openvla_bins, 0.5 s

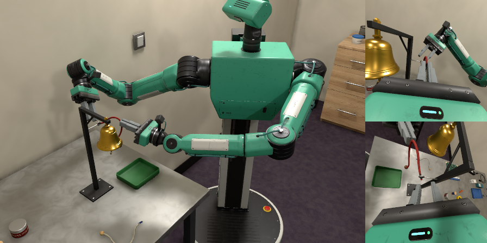R -354 -15 1305, 30 93 -22, -42 -7 -90, 27. L -220 6 1265, -91 -36 20, 36 -46 81, 5. Camera 987, 0 -85 -52

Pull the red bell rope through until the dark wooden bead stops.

128 128 128 128 128 128 62 118 131 132 122 119 123 0
